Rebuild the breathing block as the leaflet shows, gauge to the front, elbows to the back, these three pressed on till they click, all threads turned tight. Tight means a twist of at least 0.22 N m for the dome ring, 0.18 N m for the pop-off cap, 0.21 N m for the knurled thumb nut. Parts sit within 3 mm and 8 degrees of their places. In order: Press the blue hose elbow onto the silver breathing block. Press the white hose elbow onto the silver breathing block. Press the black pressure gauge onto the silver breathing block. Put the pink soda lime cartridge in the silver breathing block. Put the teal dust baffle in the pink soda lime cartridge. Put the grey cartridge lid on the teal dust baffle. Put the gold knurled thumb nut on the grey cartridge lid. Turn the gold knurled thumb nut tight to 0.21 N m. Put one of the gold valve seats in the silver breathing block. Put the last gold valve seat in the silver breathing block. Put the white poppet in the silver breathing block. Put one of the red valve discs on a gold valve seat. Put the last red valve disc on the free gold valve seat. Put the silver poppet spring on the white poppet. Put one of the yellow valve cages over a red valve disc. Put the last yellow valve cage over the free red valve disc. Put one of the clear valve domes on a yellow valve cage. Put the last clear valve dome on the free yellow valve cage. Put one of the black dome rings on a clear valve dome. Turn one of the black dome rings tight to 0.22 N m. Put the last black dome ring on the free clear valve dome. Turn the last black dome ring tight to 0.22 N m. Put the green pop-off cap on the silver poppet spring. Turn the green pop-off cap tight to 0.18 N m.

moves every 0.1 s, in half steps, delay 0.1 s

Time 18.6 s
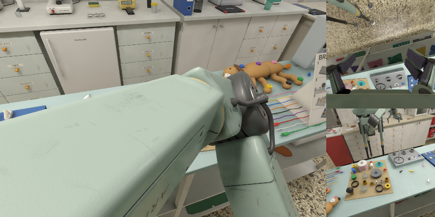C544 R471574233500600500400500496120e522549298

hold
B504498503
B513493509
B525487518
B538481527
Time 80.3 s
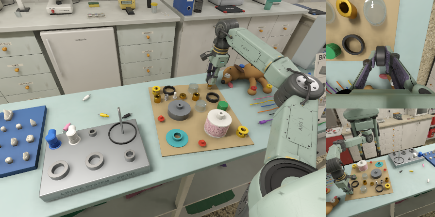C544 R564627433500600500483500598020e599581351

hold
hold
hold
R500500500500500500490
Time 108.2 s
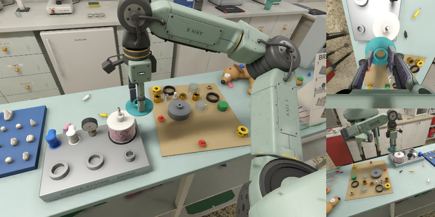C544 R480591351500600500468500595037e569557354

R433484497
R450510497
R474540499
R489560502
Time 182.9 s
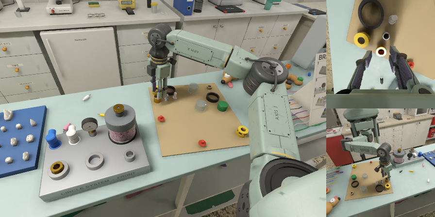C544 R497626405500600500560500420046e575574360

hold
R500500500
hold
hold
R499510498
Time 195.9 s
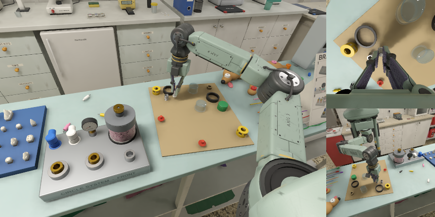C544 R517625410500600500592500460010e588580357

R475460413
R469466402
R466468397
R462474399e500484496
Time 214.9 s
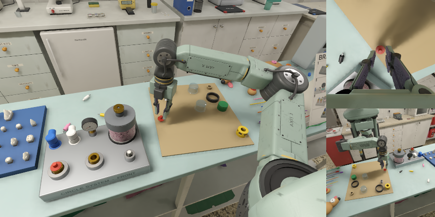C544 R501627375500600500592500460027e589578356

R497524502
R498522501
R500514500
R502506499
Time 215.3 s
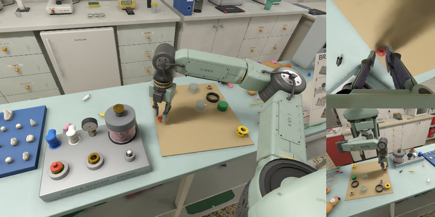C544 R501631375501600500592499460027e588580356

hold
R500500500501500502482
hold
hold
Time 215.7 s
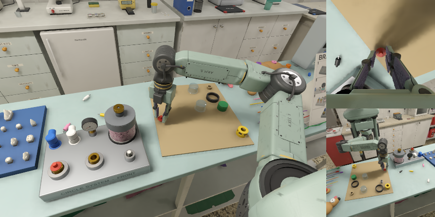C544 R501632375500600500592500460025e589580356

hold
hold
hold
R500500500500500500497
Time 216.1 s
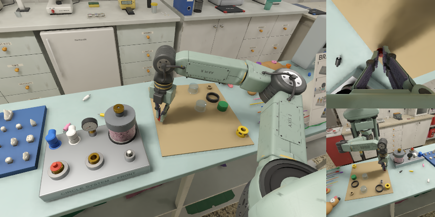C544 R501632375500600500592500460010e589580356

hold
hold
hold
hold
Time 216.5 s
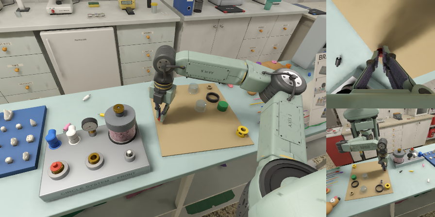C544 R501632375500600500592500460009e589580356

R500488500
R501474497
R498462480
R495456459
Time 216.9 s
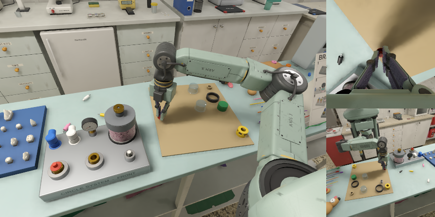C544 R501629374500600500592500460009e589579356

R489452433
R482452413
R474454404e475468501
R464458403
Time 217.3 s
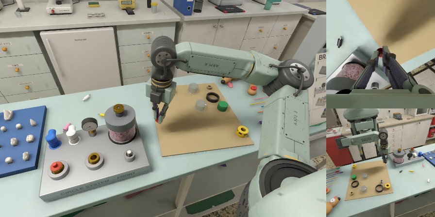C544 R498619360500600501592501460009e588573354

R454464404497500499500
R445466409
R435470415
R425474423
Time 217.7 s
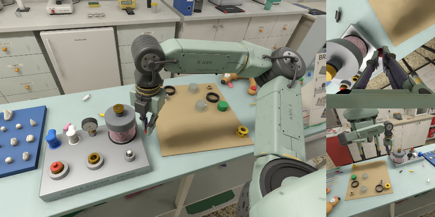C544 R488611340500600501592500460009e578564355

R415478434e393488511
R407482443e382510516
R401492453e383506506
R399500462e391492492
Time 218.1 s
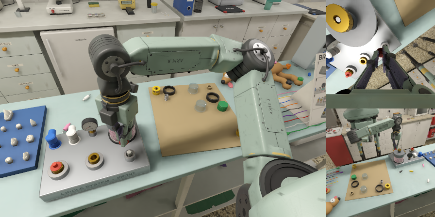C544 R470607326500600500592500460009e556561357

R407512471e404496486
R419524480
R447532492
R474530499
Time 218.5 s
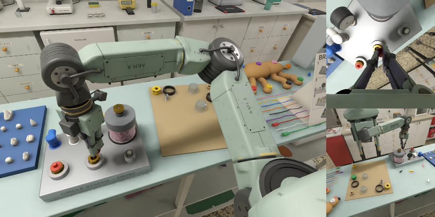C544 R451610321501600500592499460009e535560355

R492518502
hold
hold
hold
hold
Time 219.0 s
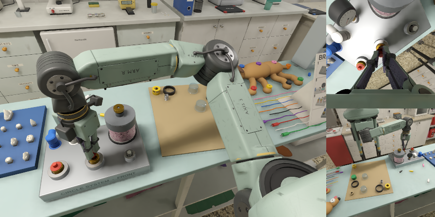C544 R449613321500600500592500460009e533562355

R501502502
R501506502
R501508502
R500508500
R500508500
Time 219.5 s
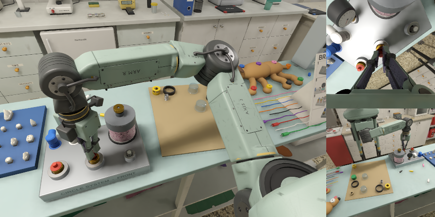C544 R449614321500600500592500460009e533562355

R500508500
R500508500
R500508500
R500510500
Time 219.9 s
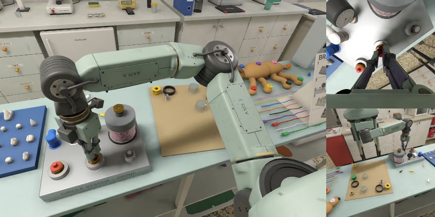C544 R449615321500600500592500460009e533563355

R500510500
R500510500
R500510500
R500508500
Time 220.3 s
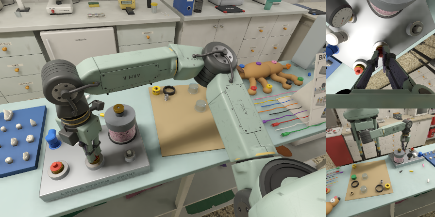C544 R449617321500600500592500460009e533563356

R500500500
hold
hold
hold
hold
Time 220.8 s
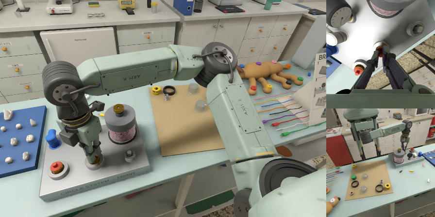C544 R449618321500600500592500460009e533564356

hold
R500500500500500500512
hold
hold
hold
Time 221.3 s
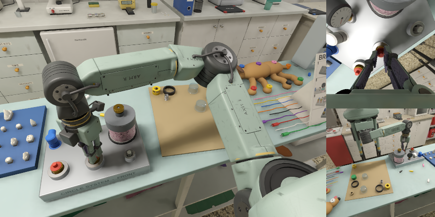C544 R449618321500600500592500460020e533564356

hold
hold
R500486500
R501468502
R506446503
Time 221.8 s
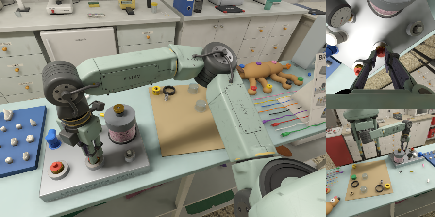C544 R450617321500600500592500460021e533563356

R518432508
R545430518
R574440531500500500513
R591460542e592500511
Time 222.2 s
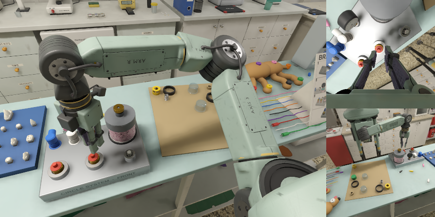C544 R454604323500600500592500460021e538558354

R596476550e595512512
R596490558e600520509
R596498565e600526504
R591506572e593532501
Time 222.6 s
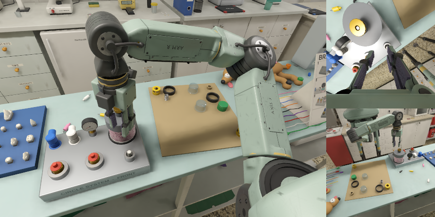C544 R473598333499600500592501460034e559559356

R585512578e585534499
R576518583e575538498
R570522589e571520487
R559526593e561502478
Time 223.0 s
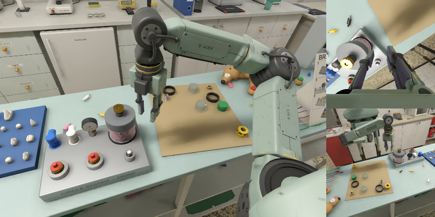C544 R491600349499600500592501460034e578566356

R553528599
R545532601
R534536603e517514497
R525538603e505498497
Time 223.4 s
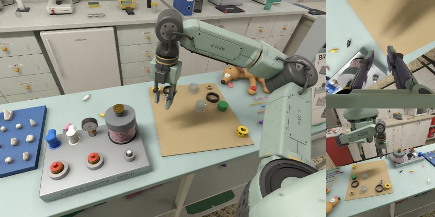C544 R503605369499600499592500460034e588570353

R520540606
R514542603
R507548604
R500552592
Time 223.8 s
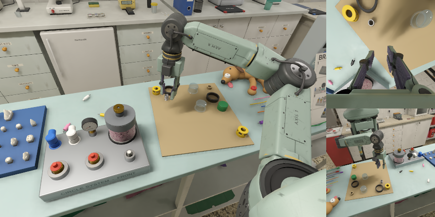C544 R507614391500600499592500460034e588572354

R497556583
R494548554
R495536528
R496520509
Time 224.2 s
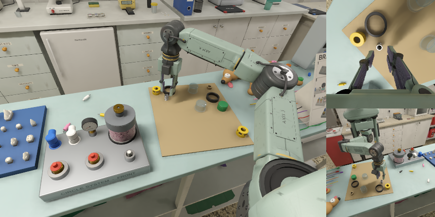C544 R508624408500600499592500460034e582578358

hold
hold
hold
hold
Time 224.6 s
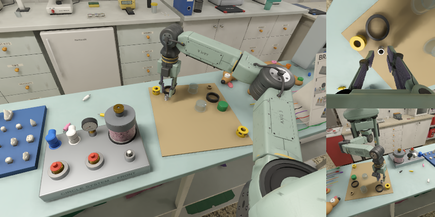C544 R507627409500600500592500460034e582579359

R500510500
R500520500
R502524499
R499522498
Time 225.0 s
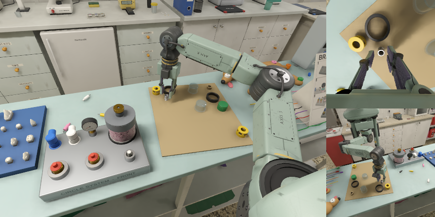C544 R507629409500600500592500460034e582580359

R499514498
R500506500
hold
R500500500500500500481
R500500500
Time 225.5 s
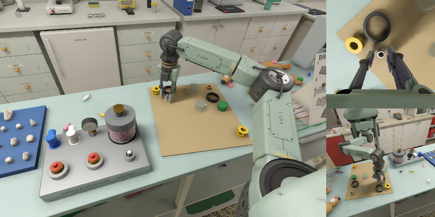C544 R507632409500600500592500460034e582581359

hold
hold
hold
hold
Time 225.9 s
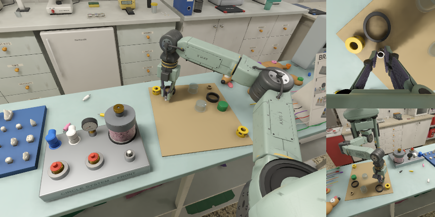C544 R507632409500600500592500460019e582581359

R500500500500500500496
hold
hold
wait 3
R500488500
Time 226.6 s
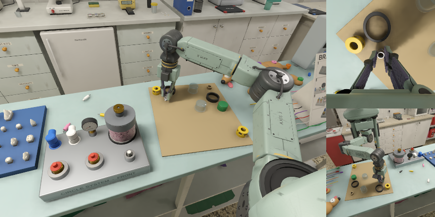C544 R507632409500600500592500460018e582581359

R501476497
R500464484
R500460465
R501456437
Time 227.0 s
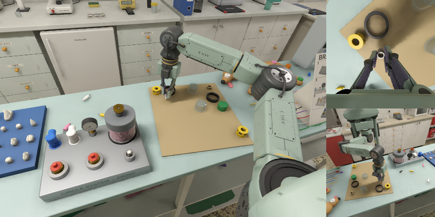C544 R507627406500600500592500460018e583579358

R498458413
R494462402
R489466398e521482485
R485470398
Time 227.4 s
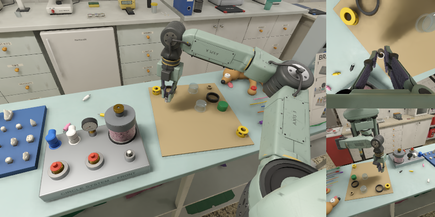C544 R507618389500600501592501460018e589573355

R479472396
R473476398
R467478399
R461480400
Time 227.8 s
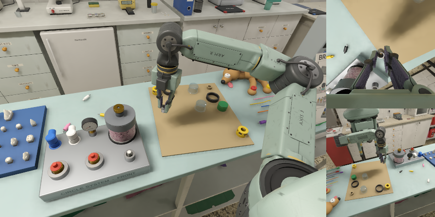C544 R502613367500600501592500460018e590569352

R455482403
R448484403e451474508
R446486407e442474508
R440490408e428490519
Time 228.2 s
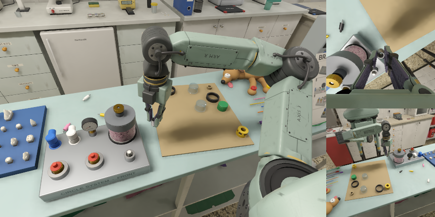C544 R493609347500600501592500460018e583562352

R436496414e417504525
R438504425e418502518
R442512436e426492508
R461516458e448502507
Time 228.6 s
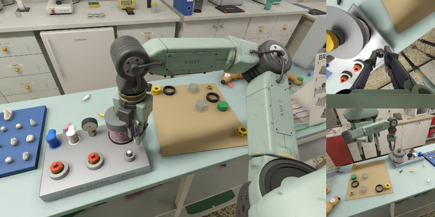C544 R480609330500600500592500460018e567561356

R481518479e471516510
R493514492e489518509
R497506499
hold
